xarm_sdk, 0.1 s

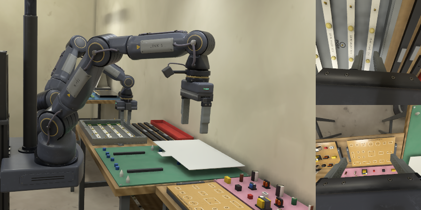R 387 -618 258, 0 0 -100, 0 100 0, 110. L 466 350 55, 0 0 -100, 100 2 0, 25. Base. Camera -70 -1522 465, 35 92 -15, 94 -35 6
right.set_servo_cartesian([386.7, -617.9, 258.2, 180.0, -0.1, 179.9])
right.set_gripper_position(850)
left.set_servo_cartesian([466.3, 350.4, 55.1, 179.9, -0.1, 91.0])
left.set_gripper_position(191)
base.move(0.0, 0.0, 0.0)

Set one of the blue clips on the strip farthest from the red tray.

right.set_servo_cartesian([386.7, -618.0, 258.1, 180.0, 0.0, 179.9])
left.set_servo_cartesian([453.1, 326.6, 77.6, 180.0, -0.1, 97.5])
left.set_gripper_position(214)
